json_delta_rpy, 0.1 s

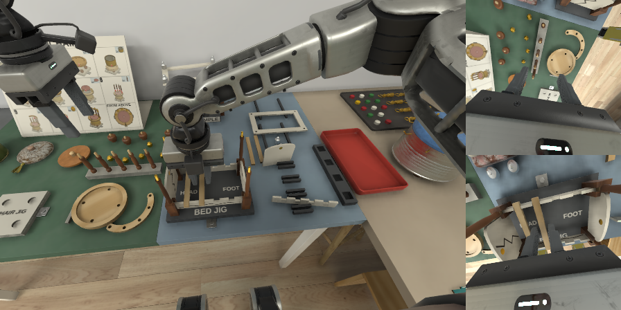R 374 38 74, 0 0 -100, -1 -100 0, 21. L 450 266 207, 0 0 -100, -100 1 0, 59. Base. Head -6 49. Camera 118 -9 443, 66 -7 -75, -11 -99 0

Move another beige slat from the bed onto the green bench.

{"right": {"position": {"x": -0.1, "y": 0.4, "z": -2.5}}}
